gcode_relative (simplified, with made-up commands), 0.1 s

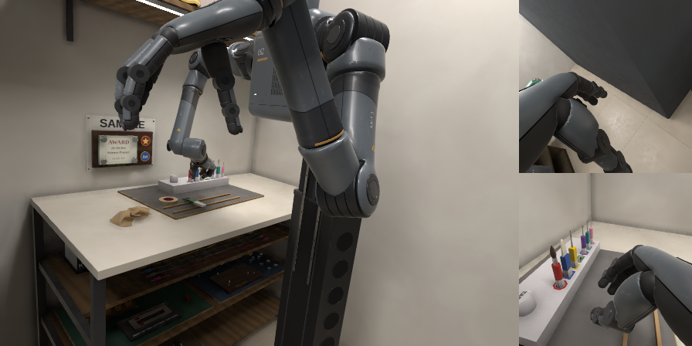R 150 -520 111, 13 -56 -82, -92 -37 11, 31, tips 17 23 124, 26 70 125, 6 70 125, -13 41 66. L 421 358 384, 1 0 -100, -100 0 -1, 96, tips 17 13 122, 29 -106 123, 6 -107 125, -18 -107 121. Base. Camera 502 704 402, -46 -87 -20, -89 44 11

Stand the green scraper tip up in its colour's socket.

T1 G91 G1 X1.8 Y13.6 Z2.1 A7.4 B2.7 C-0.1 S30.9
